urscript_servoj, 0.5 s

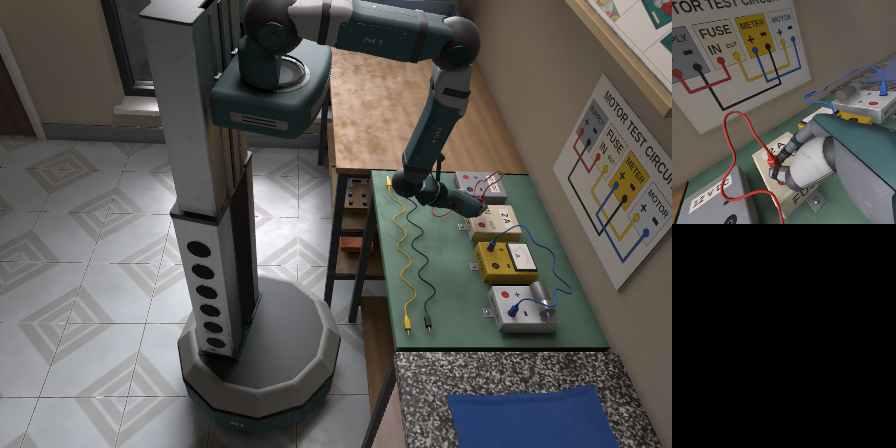R joints -12 87 103 -75 72, 573 144 876, 52 69 -50, 79 -61 -2, 0, tips 16 36 124, 16 57 125, 7 45 63. Torso joints 860. Base. Camera 303 -863 1762, -7 68 -73, 98 19 8
servoj([-0.2043, 1.5126, 1.7993, -1.3155, 1.2529])
rq_move(255)
set_thumb([0.016, 0.036, 0.124])
set_index([0.016, 0.057, 0.125])
set_middle([0.007, 0.045, 0.063])
set_torso([0.860])
set_base([0.000, 0.000, 0.0000])

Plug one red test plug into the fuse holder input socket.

servoj([-0.2028, 1.5302, 1.7807, -1.3144, 1.2524])
set_thumb([0.021, 0.064, 0.111])
set_index([0.022, 0.030, 0.110])
set_base([0.000, 0.000, 0.0001])
